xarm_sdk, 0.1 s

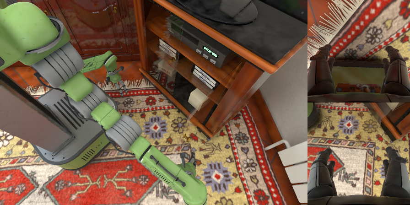R 211 -613 246, 39 44 -81, 78 -62 4, 126, tips 18 -74 146, 18 74 147, -18 74 147, -18 -74 147. L 332 6 152, -6 0 -100, 3 -100 0, 126, tips 18 74 147, 18 -74 147, -18 -74 147, -18 74 147. Camera 22 -642 1067, 37 35 -86, 67 -74 -2
right.set_servo_cartesian([211.0, -612.8, 245.9, 177.1, -35.6, 53.5])
right.set_gripper_position(850)
right.move_thumb(18.2, -73.7, 146.5)
right.move_index(18.4, 74.1, 146.9)
right.move_middle(-18.4, 74.1, 147.0)
right.move_ring(-18.4, -74.1, 146.7)
left.set_servo_cartesian([331.5, 6.4, 152.3, -179.9, 3.3, 1.7])
left.set_gripper_position(850)
left.move_thumb(18.4, 74.0, 146.6)
left.move_index(18.4, -74.1, 146.5)
left.move_middle(-18.4, -74.1, 146.5)
left.move_ring(-18.4, 74.1, 146.5)

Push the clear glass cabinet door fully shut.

right.set_servo_cartesian([207.6, -599.6, 244.3, 175.9, -35.9, 55.7])
right.move_middle(-18.4, 74.0, 147.1)
right.move_ring(-18.4, -73.7, 146.8)
